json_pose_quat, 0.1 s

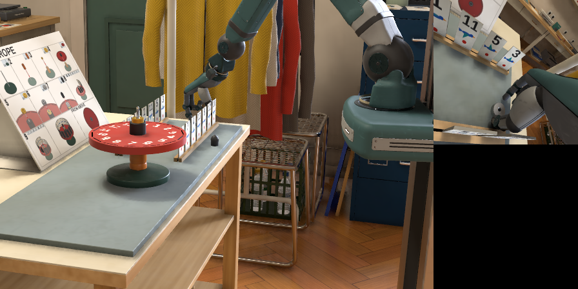R 525 -289 30, -7 4 -100, 83 -55 -8, 22, tips 15 21 124, 15 73 125, 7 44 74. Camera 363 1689 541, 5 -96 -28, -100 -6 2
{"arm": {"position": [0.525, -0.289, 0.030], "rotation": [0.034, -0.879, -0.474, 0.019], "gripper": 0.022, "thumb": [0.015, 0.021, 0.124], "index": [0.015, 0.073, 0.125], "middle": [0.007, 0.044, 0.074]}}

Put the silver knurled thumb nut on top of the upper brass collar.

{"arm": {"position": [0.530, -0.292, 0.026], "rotation": [0.012, -0.880, -0.475, 0.007], "index": [0.015, 0.072, 0.125], "middle": [0.006, 0.044, 0.074]}}
